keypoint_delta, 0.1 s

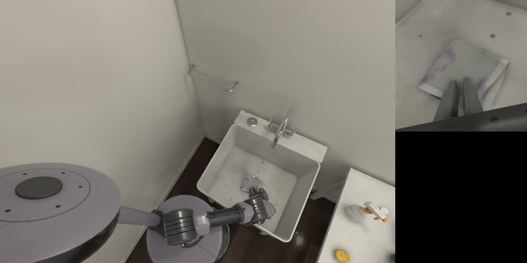R 196 1515 269, -16 79 60, 97 0 26, 12. Camera 2093, -11 89 43, 99 12 0

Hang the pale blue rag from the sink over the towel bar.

R501502498505500501493500498
